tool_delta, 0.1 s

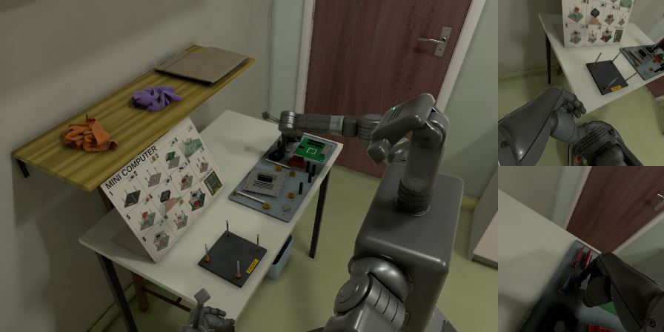R 157 969 1316, -14 99 8, 48 0 88, 1, tips 16 35 124, 16 59 125, 7 44 72, -10 40 64, -21 39 57. L -59 895 489, 69 63 37, 68 -37 -63, 20, tips 15 -29 124, 21 -64 125, 4 -64 125, -12 -65 122, -27 -67 109. Base. Camera 990, 0 64 77, 100 0 0

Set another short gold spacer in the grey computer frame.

R503500484500500500499t501507499i501493498m500500497r500500497l500500498 L500500500500500500499t500500500i500500501m500500500r500499500l500500500 B500500500
